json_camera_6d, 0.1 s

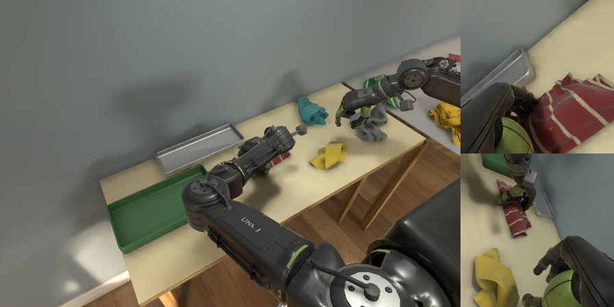R 375 -94 883, -1 63 78, -98 -17 12, 17, tips 15 24 124, 15 69 125, 7 43 74, -10 40 66, -21 39 59. L 94 29 946, 2 68 73, 53 61 -59, 84, tips 15 2 124, 21 -97 125, 4 -96 125, -12 -97 122, -28 -97 106. Base. Camera 1515, -2 -68 -74
{"right": {"position": [0.375, -0.094, 0.883], "rotation": [-0.203, 0.761, -0.617, -0.979, -0.166, 0.117], "gripper": 0.017, "thumb": [0.015, 0.024, 0.124], "index": [0.015, 0.069, 0.125], "middle": [0.007, 0.043, 0.074], "ring": [-0.010, 0.040, 0.066], "little": [-0.021, 0.039, 0.059]}, "left": {"position": [0.094, 0.029, 0.946], "rotation": [0.847, -0.398, 0.352, 0.531, 0.612, -0.586], "gripper": 0.084, "thumb": [0.015, 0.002, 0.124], "index": [0.021, -0.097, 0.125], "middle": [0.004, -0.096, 0.125], "ring": [-0.012, -0.097, 0.122], "little": [-0.028, -0.097, 0.106]}, "base": [0.000, 0.000, 0.000]}

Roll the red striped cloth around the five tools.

{"right": {"position": [0.375, -0.094, 0.883], "rotation": [-0.203, 0.761, -0.616, -0.979, -0.166, 0.117], "gripper": 0.017, "thumb": [0.015, 0.025, 0.124], "index": [0.015, 0.069, 0.125], "middle": [0.006, 0.043, 0.074], "ring": [-0.010, 0.040, 0.066], "little": [-0.021, 0.039, 0.059]}, "left": {"position": [0.095, 0.029, 0.946], "rotation": [0.847, -0.398, 0.352, 0.531, 0.612, -0.586], "gripper": 0.078, "thumb": [0.015, -0.002, 0.125], "index": [0.021, -0.093, 0.126], "middle": [0.004, -0.095, 0.125], "ring": [-0.012, -0.090, 0.122], "little": [-0.028, -0.091, 0.108]}, "base": [0.000, 0.000, 0.000]}
